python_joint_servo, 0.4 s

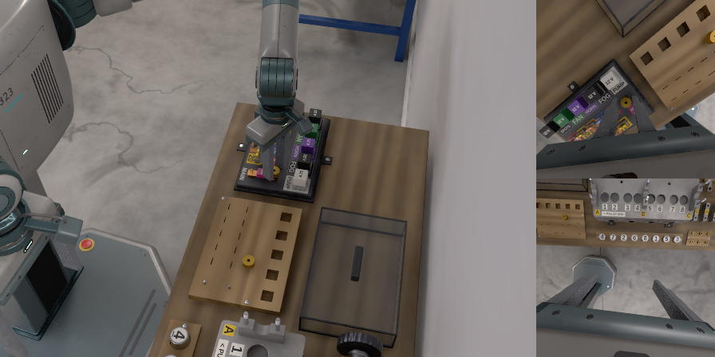R joints 126 70 -89 128 -58 109 -117, 382 -365 316, 0 0 -100, 0 -100 0, 128. L joints 94 42 -103 117 -92 79 -129, 531 191 35, 0 -1 -100, -40 -92 1, 31. Torso joints 667. Camera 798 -664 1085, -20 60 -77, 95 32 0
right.servo_j([2.202, 1.223, -1.555, 2.229, -1.008, 1.902, -2.038])
right.gripper.move(0.128)
left.servo_j([1.637, 0.735, -1.803, 2.038, -1.609, 1.375, -2.251])
left.gripper.move(0.031)
torso.move(0.667)

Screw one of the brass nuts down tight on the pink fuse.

left.servo_j([1.623, 0.739, -1.786, 2.042, -1.621, 1.386, -1.148])
left.gripper.move(0.032)
